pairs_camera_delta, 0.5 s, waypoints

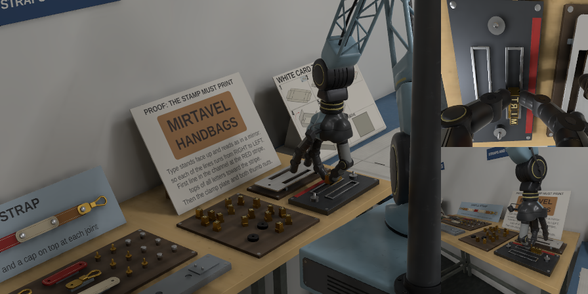R 287 70 1948, 2 92 39, -71 -26 66, 6, tips 0 -16 175, 30 95 176, 0 14 178, -30 94 177. Base. Camera 809, -6 -93 -35

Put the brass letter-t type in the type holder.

position x=+0 y=+6 z=+2 rotation rx=+0.2 ry=-0.1 rz=+0.4 grip=-6 thumb thumb_x=+0 thumb_y=+10 thumb_z=-5 index index_x=+0 index_y=+0 index_z=+0 middle middle_x=+0 middle_y=-18 middle_z=-8 ring ring_x=+0 ring_y=+0 ring_z=+0
